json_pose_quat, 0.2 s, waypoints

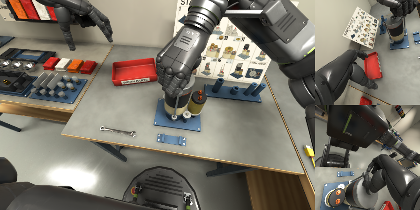R 342 7 1019, -11 6 -99, -86 49 12, 2, tips 17 33 106, 19 56 108, 7 44 74, -10 40 66, -22 39 59. L 458 278 1064, 0 -1 -100, -57 82 -1, 94, tips 15 8 124, 24 -101 125, 6 -102 125, -10 -41 66, -21 -39 59. Base. Camera 140 15 1266, 53 12 -84, 17 -98 -2
{"right": {"position": [0.342, 0.007, 1.019], "rotation": [0.032, 0.503, -0.862, -0.052], "gripper": 0.002, "thumb": [0.017, 0.033, 0.106], "index": [0.019, 0.056, 0.108], "middle": [0.007, 0.044, 0.074], "ring": [-0.010, 0.040, 0.066], "little": [-0.022, 0.039, 0.059]}, "left": {"position": [0.458, 0.278, 1.064], "rotation": [0.001, -0.298, 0.954, -0.004], "gripper": 0.094, "thumb": [0.015, 0.008, 0.124], "index": [0.024, -0.101, 0.125], "middle": [0.006, -0.102, 0.125], "ring": [-0.010, -0.041, 0.066], "little": [-0.021, -0.039, 0.059]}, "base": [0.000, 0.000, 0.000]}

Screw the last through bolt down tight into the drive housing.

{"right": {"position": [0.341, 0.008, 1.018], "rotation": [0.029, 0.457, -0.887, -0.054], "thumb": [0.017, 0.035, 0.105], "index": [0.018, 0.055, 0.107], "ring": [-0.010, 0.040, 0.065], "little": [-0.021, 0.038, 0.059]}, "left": {"little": [-0.021, -0.040, 0.059]}}
